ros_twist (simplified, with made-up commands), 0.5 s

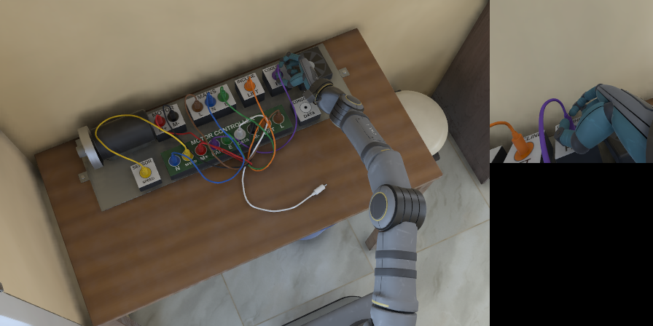R 747 -100 69, 54 73 -43, 83 -55 11, 6, tips 19 27 91, 15 52 92, 6 38 53. Base. Camera 90 265 1424, 32 -13 -94, -41 -91 -1

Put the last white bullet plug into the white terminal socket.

twist: {linear: {x: -0.060, y: -0.026, z: 0.111}, angular: {x: -0.48, y: -0.03, z: -0.09}}
gripper: {position: 0.011}
thumb: {thumb_x: -0.012, thumb_y: -0.006, thumb_z: 0.000}
index: {index_x: -0.002, index_y: 0.007, index_z: 0.000}
middle: {middle_x: 0.000, middle_y: -0.003, middle_z: 0.018}
cmd_vel: {linear: {x: 0.000, y: 0.000}, angular: {z: 0.000}}
